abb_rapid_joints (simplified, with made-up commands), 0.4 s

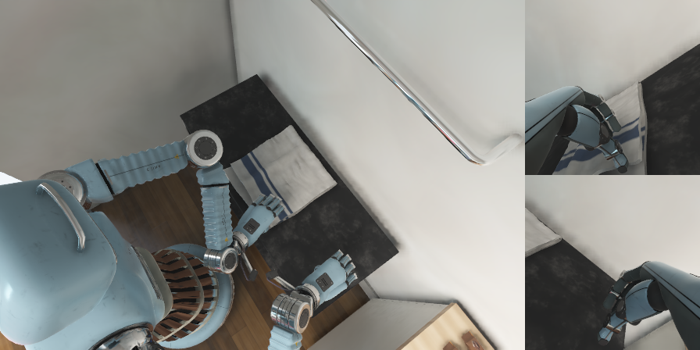R joints 16 60 -16 127 28 -68 48, 514 -250 99, 0 1 -100, 100 1 0, 35, tips 16 63 127, 25 114 127, 6 115 127, -11 116 122, -28 118 106. L joints 83 17 -103 111 23 -113 135, 469 -30 52, 19 6 -98, -93 -30 -20, 43, tips 16 -60 127, 25 -119 127, 6 -119 127, -11 -120 122, -27 -123 106. Torso joints 334. Camera 328 -191 1015, 20 29 -94, 83 -55 0
T_ROB_R: MoveAbsJ [15.8,59.5,-15.9,127.4,27.6,-68.1,47.6], v10, fine, tool0;
T_ROB_R: g_MoveTo 34.9;
T_ROB_R: Set_thumb [16.2,63.2,127.4];
T_ROB_R: Set_index [24.8,114.5,127.3];
T_ROB_R: Set_middle [6.4,114.8,127.2];
T_ROB_R: Set_ring [-11.2,115.9,122.4];
T_ROB_R: Set_little [-27.6,118.0,106.1];
T_ROB_L: MoveAbsJ [83.0,16.8,-102.6,111.1,23.5,-113.2,135.2], v10, fine, tool0;
T_ROB_L: g_MoveTo 42.6;
T_ROB_L: Set_thumb [16.5,-59.8,127.3];
T_ROB_L: Set_index [24.7,-118.6,127.3];
T_ROB_L: Set_middle [6.3,-119.1,127.2];
T_ROB_L: Set_ring [-11.2,-120.0,122.3];
T_ROB_L: Set_little [-27.5,-123.1,106.3];
Set_torso [334.0];

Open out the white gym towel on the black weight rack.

T_ROB_R: g_MoveTo 35.3;
T_ROB_R: Set_thumb [16.2,63.6,127.4];
T_ROB_R: Set_index [24.8,115.1,127.4];
T_ROB_R: Set_middle [6.4,115.0,127.3];
T_ROB_R: Set_ring [-11.3,115.1,122.3];
T_ROB_R: Set_little [-27.6,117.8,106.1];
T_ROB_L: MoveAbsJ [81.5,16.0,-104.0,108.4,21.6,-111.0,135.1], v50, fine, tool0;
T_ROB_L: Set_thumb [16.2,-58.4,127.0];
T_ROB_L: Set_index [24.7,-118.8,127.4];
T_ROB_L: Set_middle [6.3,-119.3,127.2];
T_ROB_L: Set_ring [-11.2,-119.8,122.3];
T_ROB_L: Set_little [-27.4,-122.9,106.3];
